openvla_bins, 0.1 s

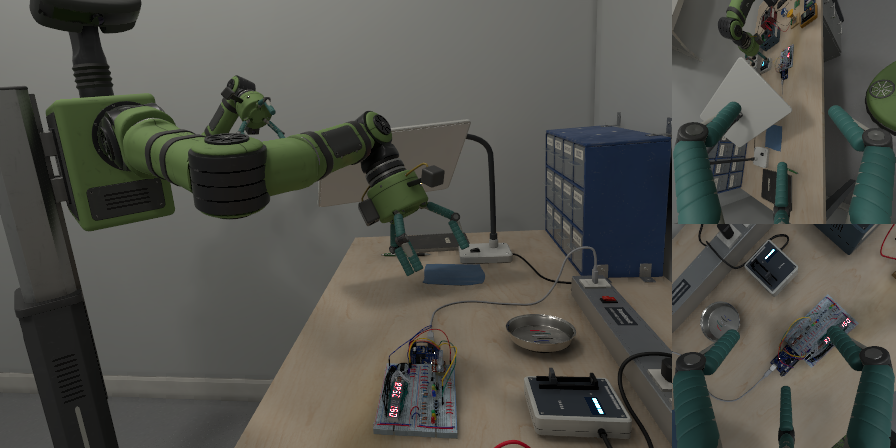R 147 63 739, 43 89 -16, -48 7 -87, 102. L -163 -220 1184, 43 65 -63, -88 47 -11, 102. Camera 432, -10 -97 -24

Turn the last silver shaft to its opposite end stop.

done
